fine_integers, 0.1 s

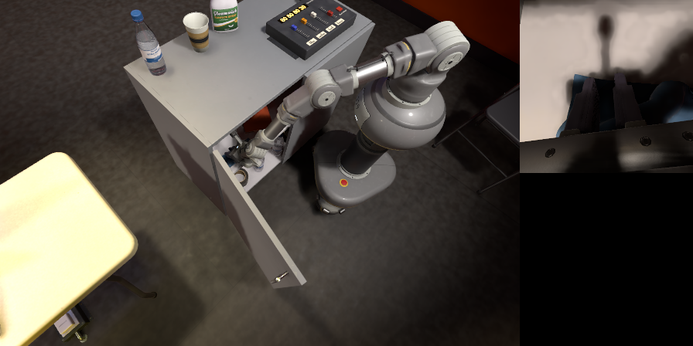R 689 90 484, 54 -35 -77, -53 -85 1, 21. Camera 585 684 1536, -3 -42 -90, -100 -3 5
68942,9046,48436,26740,-7673,9683,2088

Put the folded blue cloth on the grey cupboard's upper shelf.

68954,9045,47788,26756,-7662,9722,2088
